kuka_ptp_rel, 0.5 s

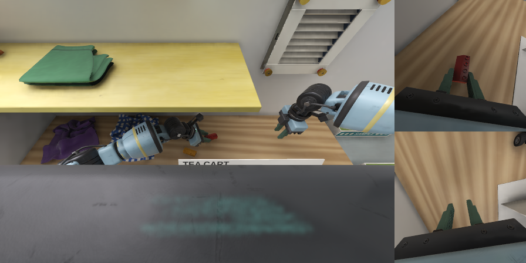R joints 100 63 -108 103 -96 70 -50, 436 -372 122, 0 0 -100, -100 0 0, 31. L joints 55 21 -70 90 -123 45 -16, 457 -49 46, 22 -67 -71, -95 -31 0, 31. Torso joints 494. Base. Head 0 57. Camera 115 0 625, 54 0 -84, 0 -100 0

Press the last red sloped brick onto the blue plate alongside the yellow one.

L: PTP_REL {A1 2.31, A2 -11.38, A3 -3.53, A4 -13.07, A5 7.73, A6 -0.76, A7 -12.85}
L: GRIP(12.1)
